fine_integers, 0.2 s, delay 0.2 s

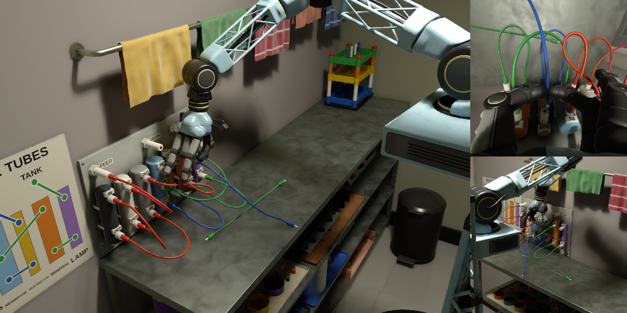R 682 405 235, 3 13 -99, -18 98 12, 0, tips 0 -14 158, 30 95 176, 0 9 160, -30 104 173. Base. Camera -222 1161 867, 62 -64 -46, -73 -68 -4
68248,40462,23459,-2841,30799,1904,0,0,-1387,15768,3034,9481,17625,0,872,16022,-3034,10387,17290,0,0,0

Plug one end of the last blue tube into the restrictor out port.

69959,40665,21261,-2301,30713,1978,0,0,-726,15386,3034,9455,17625,0,-303,15336,-3034,10827,16967,-4,0,4
